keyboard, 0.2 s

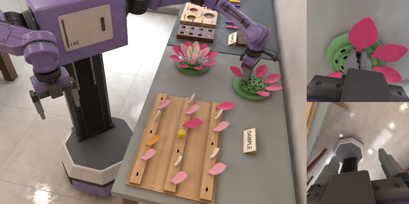R -275 606 588, 0 100 0, -86 0 -51, 94. L 422 798 972, 1 100 0, 59 0 81, 11. Base. Camera 840, 1 70 71, 100 -1 0

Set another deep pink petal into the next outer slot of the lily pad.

L> x4
